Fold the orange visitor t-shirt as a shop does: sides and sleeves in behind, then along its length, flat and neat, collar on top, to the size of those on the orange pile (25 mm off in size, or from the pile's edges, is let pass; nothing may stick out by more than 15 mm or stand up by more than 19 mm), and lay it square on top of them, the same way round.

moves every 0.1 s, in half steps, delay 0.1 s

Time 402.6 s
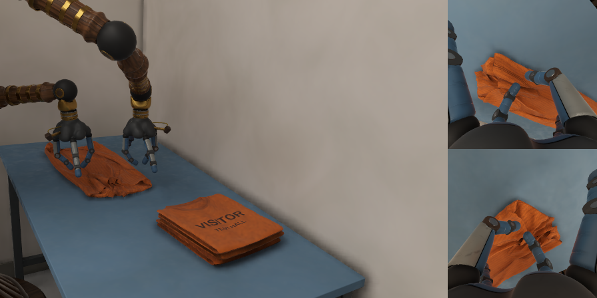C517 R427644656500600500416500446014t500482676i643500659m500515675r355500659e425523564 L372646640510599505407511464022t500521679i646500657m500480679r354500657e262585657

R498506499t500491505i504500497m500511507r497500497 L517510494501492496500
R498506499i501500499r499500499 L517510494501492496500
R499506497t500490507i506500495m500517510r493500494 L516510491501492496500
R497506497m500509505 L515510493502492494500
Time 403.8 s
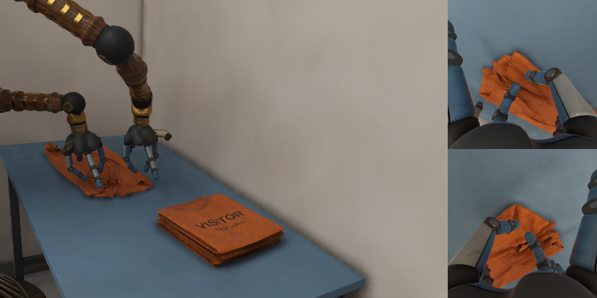C517 R428651655500600500416500446022t500479679i646500657m500520679r354500657e423527565 L385655636516598510416519449022t500521679i646500657m500480679r354500657e271582650

R498512499 L508512497
R497512501 L505510498
R497512501 L501510498
R498512499 L501510498
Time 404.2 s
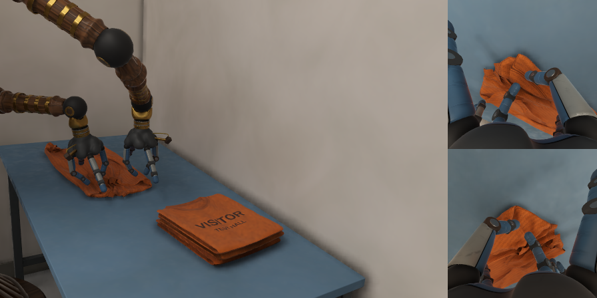C517 R429655655500600500415500447022t500479679i646500657m500520679r354500657e422529566 L388658635517598511417520448022t500521679i646500657m500480679r354500657e273581648

R496512499 L501510498
R496514499 L498510499
R497516501 L496510499
R497516501 L498508499
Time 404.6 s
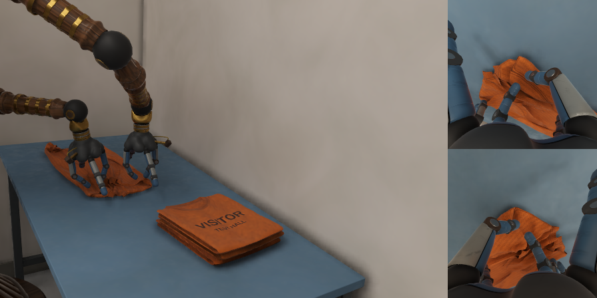C517 R429658654500600500416500447022t500479679i646500657m500520679r354500657e421530567 L388660635517598511417521448022t500521679i646500657m500480679r354500657e274581648

R496514500 L498508499
R496514499 L497510501500498500500
R498516499 L497510501
R498516499 L498508499
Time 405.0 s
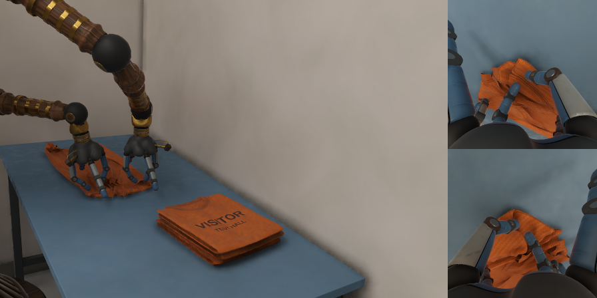C517 R429662655500600500416500446022t500479679i646500657m500520679r354500657e420533568 L388663634517598511417521448022t500521679i646500657m500480679r354500657e274581648

L498504499
R497500501
R497498501
hold
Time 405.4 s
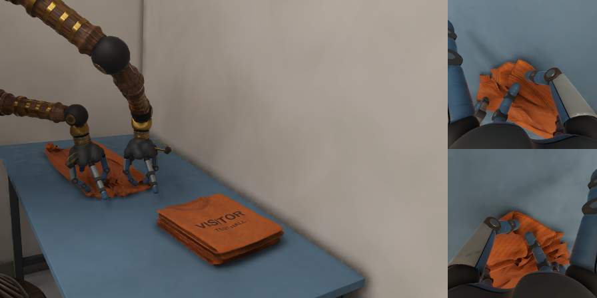C517 R429664655500600500416500446022t500479679i646500657m500520679r354500657e419534569 L388664634517598511417521447022t500521679i646500657m500480679r354500657e275580648

L496500500
R498504499498498499500 L497504501
R498512499 L497506501499500497500
R496514500 L497504501
R496512500
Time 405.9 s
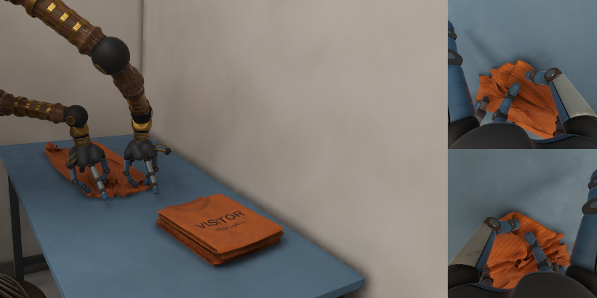C517 R429666654500600500416500446022t500479679i646500657m500520679r354500657e419535571 L388665635518598511418521447022t500521679i646500657m500480679r354500657e274581648

R498508499 L497500501
R498504499
hold
R496504499t500499500 L498500499
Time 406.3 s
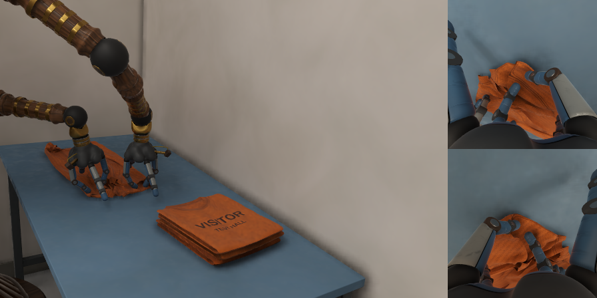C517 R429667655500600500416500446021t500480679i646500657m500520679r354500657e418536571 L388666635518598511418521447022t500521679i646500657m500480679r354500657e274581648

hold
Rm501501500 L497500501
hold
Rm501502501
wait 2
Rm501502501
Rt500498501 L498502499
R496502499 L498502499502500501500
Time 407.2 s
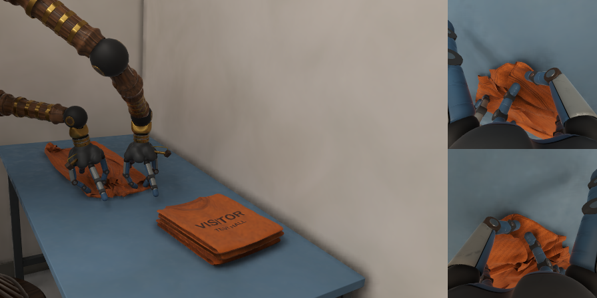C517 R429668655500600500416500446021t500480678i646500657m500520678r354500657e418536571 L388666635518598511418521447021t500520678i646500657m500480679r354500657e274581648

Rm501503502 Lt500501501
R500502500 L496500500
R505502504t500498502 L493498497t500502501
R508502507 L491500496
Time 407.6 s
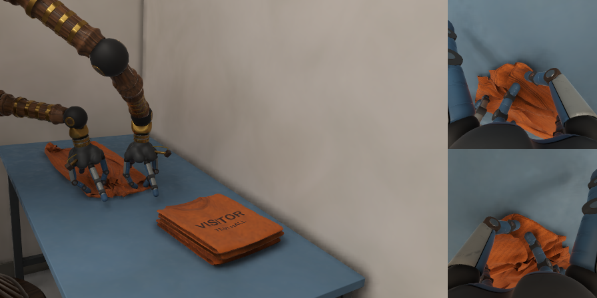C517 R429667655500600500416500446021t500480678i646500657m500520679r354500657e418536571 L388666634517598512418521447020t500519678i646500657m500480679r354500657e275581648

R508504507 L491500496
R509504505 L489500494
R511502506m500502501 L489502494t500503502
R511502506t500496501 L491502495
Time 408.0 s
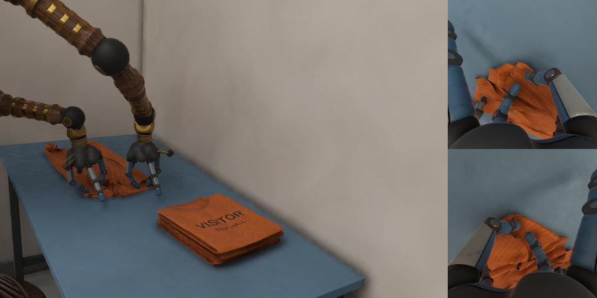C517 R431667656500600500416500446021t500480679i646500657m501521679r354500657e419536573 L386666633518598512418521447020t500520678i646500657m500480679r354500657e273581648

R510502508 L491502495
R510502508m499501501 L489502494t500504502
R508502507 L488502493t500505502
R509502505 L489502496
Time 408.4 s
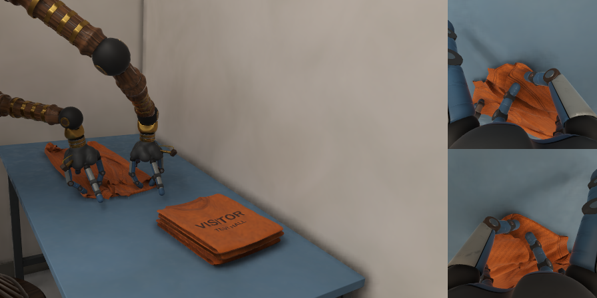C517 R434667658500600500416500446024t500478679i646500657m500522679r354500657e419536575 L385666632518598512418521447019t500519678i646500657m500480679r354500657e272581649

R509502505 L491502496t500506502
R510502508m500501500 L489502496
R510502508t500499501 L489502496
R508502507 L491504496t500506503
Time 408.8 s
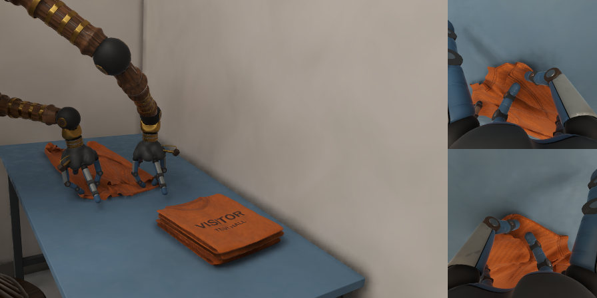C517 R437667660500600500416500446024t500478679i646500657m500522679r354500657e419536577 L383666631518598512418521447021t500520678i646500657m500480679r354500657e271582649

R508500507 L489504496
R510500508m501500500 L489502496
R511502506 L489504494
R509502505 L489504494
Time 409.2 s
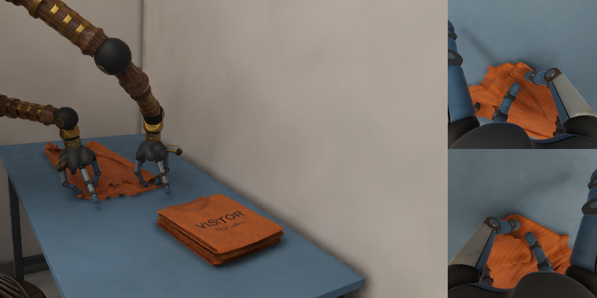C517 R439667661500600500416500446023t500479679i646500657m500522679r354500657e419536579 L381666630518598512418521447021t500520678i646500657m500480679r354500657e269582650

R508500507m500499500 L489504496t500507503
R507500505 L491504496t500507504
Lt500508504
hold
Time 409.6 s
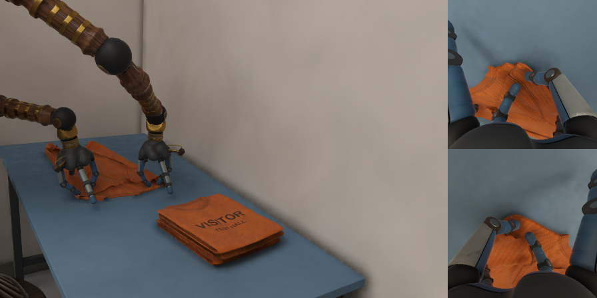C517 R441667662500600500416500446022t500479679i646500657m500521679r354500657e419536581 L380666629518598512418521447020t500519678i646500657m500480679r354500657e268583650

hold
R497490501t500496501m500501501 L495494502t500509504
R497478501t500491501m500506501 L495484502499500502500
R498474499t500493500m500506500 L495480502
R496474499t500498499m500504499 L497478501497500501500t500501500
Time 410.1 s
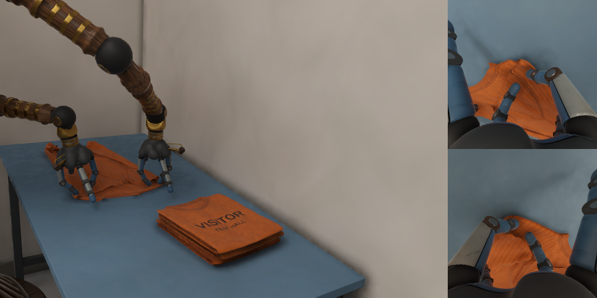C517 R441665662500600500416500446028t500475680i646500657m500523680r354500657e419535580 L379665629517598511417520448027t500526681i646500657m500480679r354500657e268583651

R496476500 L495476502497500503500t500495498
R497478501 L494476504t500494497
R498480499 L492474505499500504500t500495498
R496482500 L490474509499504504500
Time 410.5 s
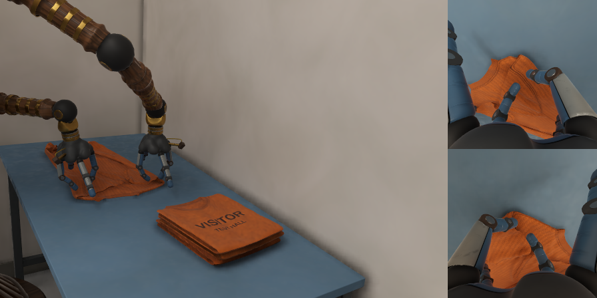C517 R441660662500600500416500446034t500473679i646500657m500527679r354500657e421532578 L379660629515598510417518447024t500523680i646500657m500480679r354500657e267583651

R493486502 L485474516497508503500
R491488501 L478472524496512505500
R484486503 L473472531497516507500
R478486502 L471472536497520507500
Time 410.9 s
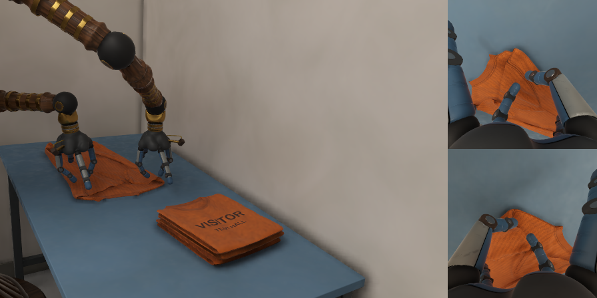C517 R440657663500600500416500446034t500473679i646500657m500527679r354500657e422531577 L376654633513599506414514452022t500521679i646500657m500480679r354500657e265584654

R476488502500502500500 L468474539498524506500
R471490502 L467474543498524506500
R469490503e502496501 L466476545500524506500
R468490505e502494501 L464480544500526506500
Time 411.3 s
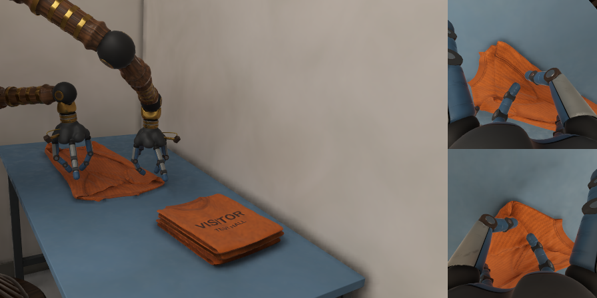C517 R435655663500600500415500447034t500473679i646500657m500527679r354500657e422530575 L369648641509600503406510468022t500521679i646500657m500480679r354500657e260585660

R468490505 L464484544500526506500
R467494502 L467486543498524506500
R470494501 L467488543500522504500
R474496501 L469488542501522503500
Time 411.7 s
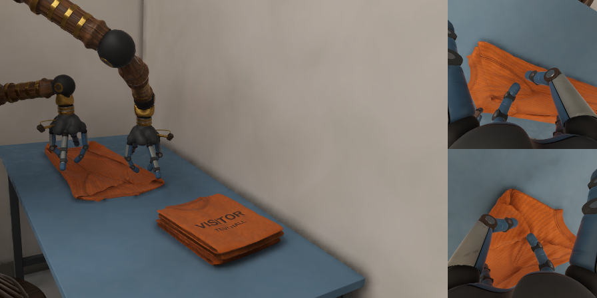C517 R428653664500600500415500447034t500473679i646500657m500527679r354500657e422530574 L361643652505600500401505490022t500521679i646500657m500480679r354500657e253586667

R478496500 L466490545500524504500
R481498499 L465492547500526504500
R484500498 L463492546501526503500
R483502500 L465492547501526503500
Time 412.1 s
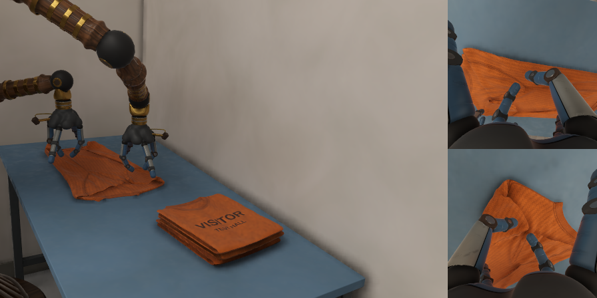C517 R424653664500600500415500447034t500473679i646500657m500527679r354500657e422530574 L354642661503600500400503507022t500521679i646500657m500480679r354500657e249587670

R483502500 L462492550501526503500
R485504501 L462492550501526503500e475498527
R487506499 L461494552501528503500
R487506499 L460496553499528502500
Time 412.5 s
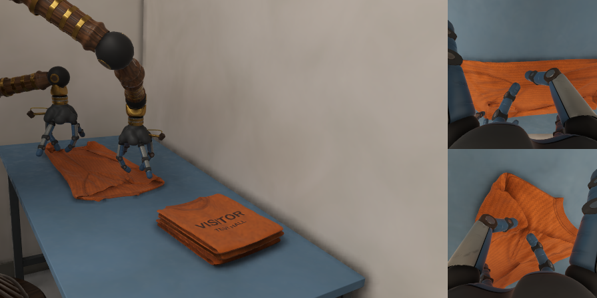C517 R421654664500600500415500447034t500473679i646500657m500527679r354500657e421531574 L346640672502600500404502527022t500521679i646500657m500480679r354500657e242586676

R488508498 L460496555499528502500
R488510498 L460496555502530501500
R489510496 L457498556502530501500
R491510496 L460498553502528501500
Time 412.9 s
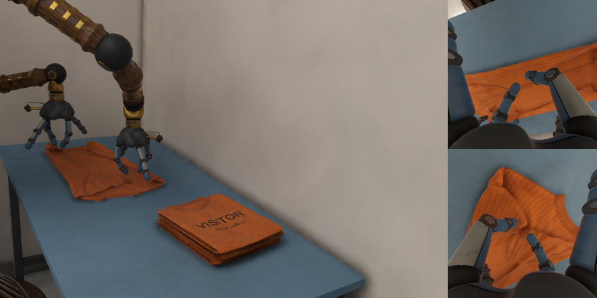C517 R419656664500600500415500447034t500473679i646500657m500527679r354500657e420533574 L338639684501600500413501549022t500521679i646500657m500480679r354500657e234585682

R494506500 L475498533500518500500
hold
R498498499
hold
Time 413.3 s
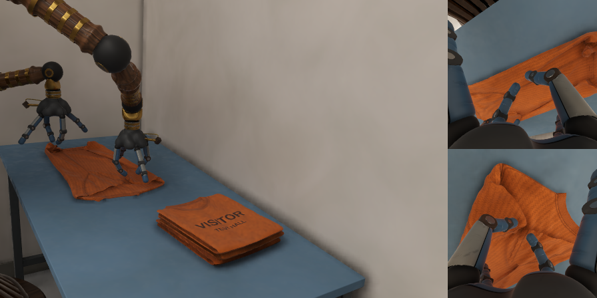C517 R418658663500600500415500447034t500473679i646500657m500527679r354500657e420534574 L333639692501600499421501561022t500521679i646500657m500480679r354500657e229584686

hold
hold
R497504501
R497512503501498498500
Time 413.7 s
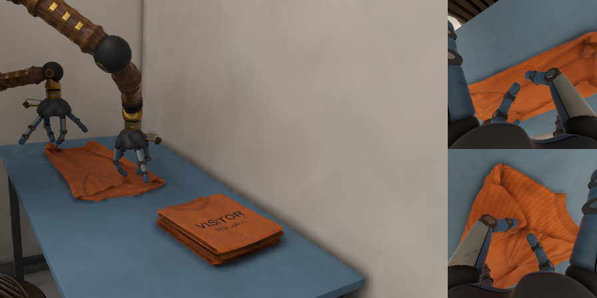C517 R418658663500600500415500447034t500473679i646500657m500527679r354500657e420534574 L333639691500600500420500561022t500521679i646500657m500480679r354500657e229584686

R497516503
R499514502
R499514502502500501500
R497514503
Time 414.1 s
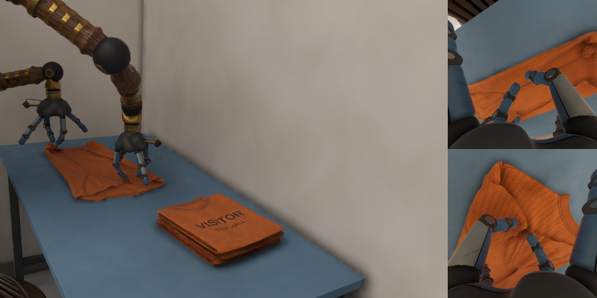C517 R418661664501600500416500446034t500473679i646500657m500527679r354500657e419535575 L333639691500600500420500561022t500521679i646500657m500480679r354500657e229584686

R497514501
R497512501
R497506501
hold
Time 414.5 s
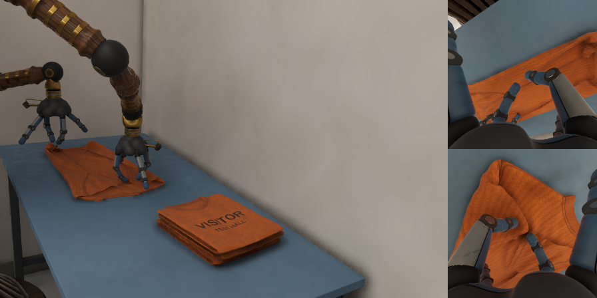C517 R418665664500600501416500446034t500473679i646500657m500527679r354500657e417538576 L333639691500600500420500561022t500521679i646500657m500480679r354500657e229584686

hold
R504498501498500499500
R509498504
R507502505
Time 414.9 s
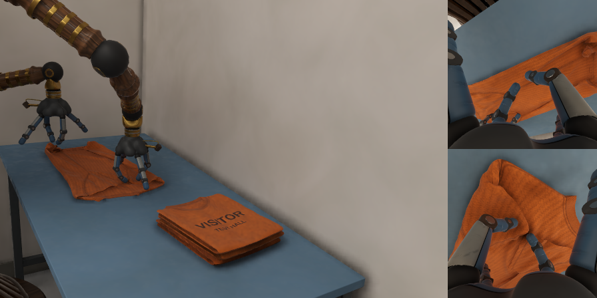C517 R419665665500600500416500446034t500473679i646500657m500527679r354500657e417537578 L333639691500600500420500561022t500521679i646500657m500480679r354500657e229584686

R501504503
hold
R498498499
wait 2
Rt500512500m500493500
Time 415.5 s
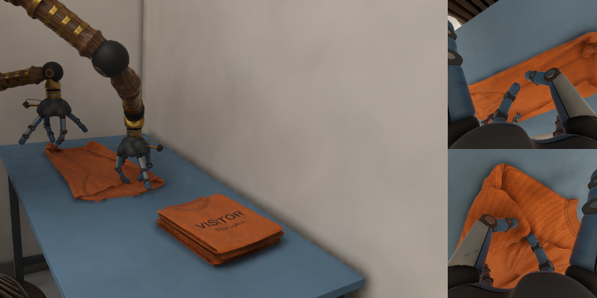C517 R420666665500600500416500446034t500473679i646500657m500527679r354500657e417538578 L333639691500600500420500561022t500521679i646500657m500480679r354500657e229584686

Rt500514498m500489497
Rt500516496m500488496
R498498499t500519491m500487494
Rt500519491m500488495
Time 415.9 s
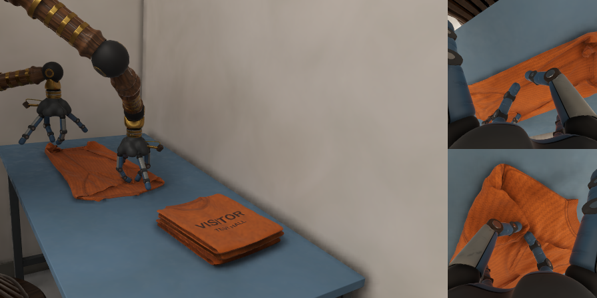C517 R420666665500600500416500446011t500487677i646500657m500517676r354500657e417538578 L333639691500600500420500561022t500521679i646500657m500480679r354500657e229584686

Rt500514493m500489495
Rt500512493
Rm500487493
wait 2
R496490499
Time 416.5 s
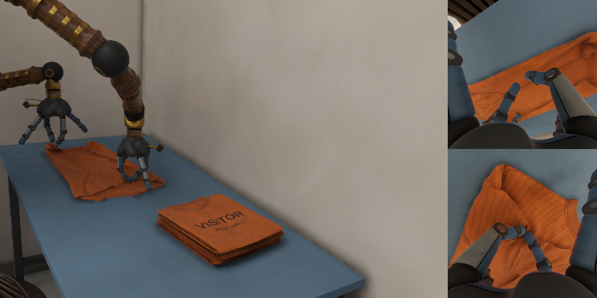C517 R420666665500600500416500446000t500496675i646500657m500515676r354500657e417538578 L333639691500600500420500561022t500521679i646500657m500480679r354500657e229584686

R496480499
R494478498
R493480497500502500500
R491480495
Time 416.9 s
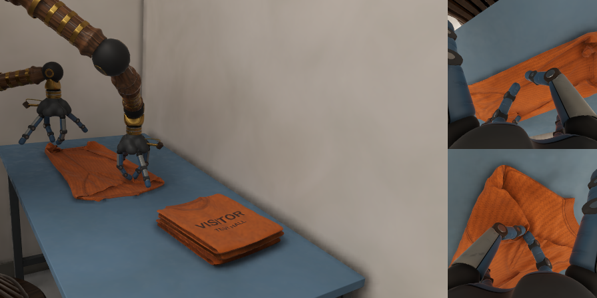C517 R420663665500600500416500446000t500496675i646500657m500515676r354500657e418536577 L333639691500600500420500561022t500521679i646500657m500480679r354500657e229584686

R489480494
R488482493
R484482492
R482482491
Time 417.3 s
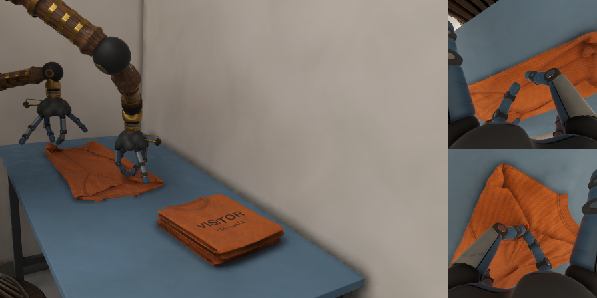C517 R418659663500600500416500446000t500496675i646500657m500515676r354500657e419535574 L333639691500600500420500561022t500521679i646500657m500480679r354500657e229584686

R481484488
R486490492
hold
hold
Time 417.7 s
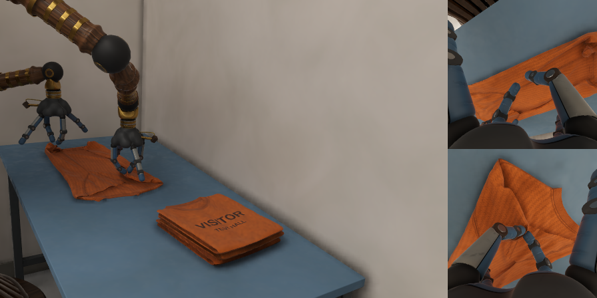C517 R415656661500600500416500447000t500496675i646500657m500515676r354500657e420534571 L333639691500600500420500561022t500521679i646500657m500480679r354500657e229584686

hold
hold
hold
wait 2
R491492495
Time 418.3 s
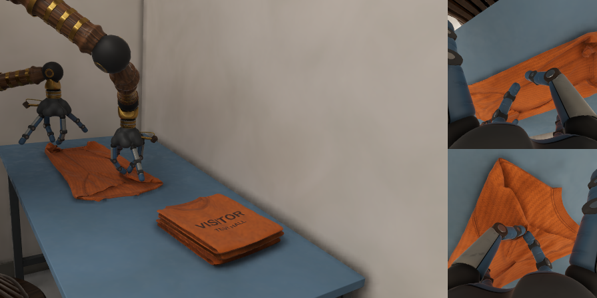C517 R415656662500600500416500446000t500496675i646500657m500515676r354500657e420534571 L333639691500600500420500561022t500521679i646500657m500480679r354500657e229584686

R483486489
R479484488
R479484488
R482486487
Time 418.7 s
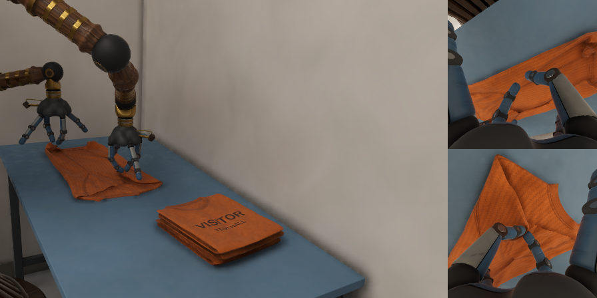C517 R412654660500600500416500446000t500496675i646500657m500515676r354500657e420533569 L333639691500600500420500561022t500521679i646500657m500480679r354500657e229584686

R481488488
R479490488499498502500
R480492486
R480494486
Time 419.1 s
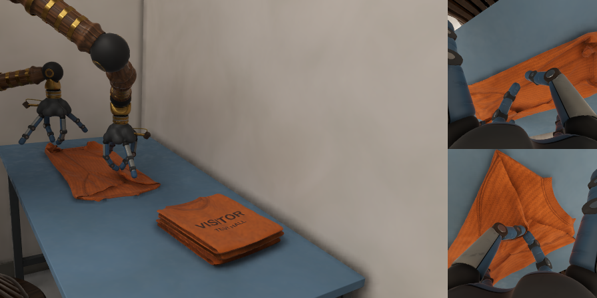C517 R408651657500600500416500446000t500496675i646500657m500515676r354500657e420532566 L333639691500600500420500561022t500521679i646500657m500480679r354500657e229584686

R478496485
R477496487
R477494487
R478496485
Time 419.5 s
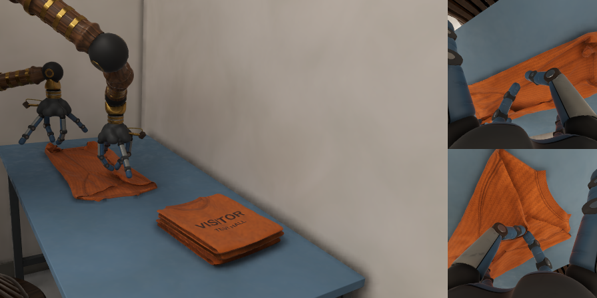C517 R403650654500600500416500446000t500496675i646500657m500515676r354500657e420532562 L333639691500600500420500561022t500521679i646500657m500480679r354500657e229584686

R476498484
R476498484
R477496487
R486498492
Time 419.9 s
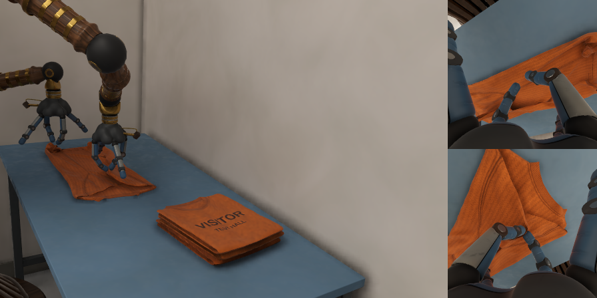C517 R399650650500600500416500446000t500496675i646500657m500515676r354500657e419532560 L333639691500600500420500561022t500521679i646500657m500480679r354500657e229584686

hold
hold
hold
hold
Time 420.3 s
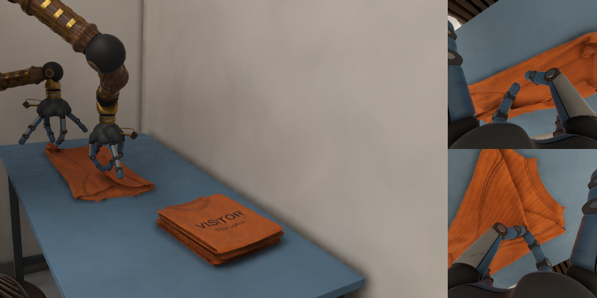C517 R397650649499600500416499446000t500496675i646500657m500515676r354500657e419532559 L333639691500600500420500561022t500521679i646500657m500480679r354500657e229584686

hold
hold
hold
R498498499
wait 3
R489498496
R480500490
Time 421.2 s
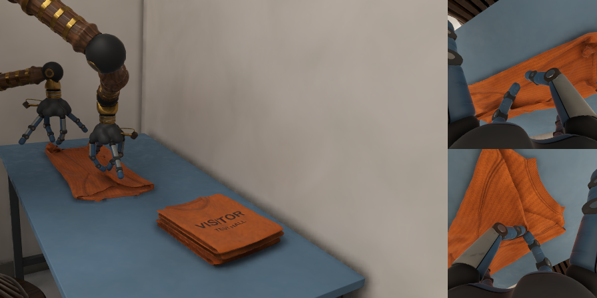C517 R397650649499600500416499446000t500496675i646500657m500515676r354500657e419532559 L333639691500600500420500561022t500521679i646500657m500480679r354500657e229584686

R479502488501500498500
R481504488
R480504490
R480506490
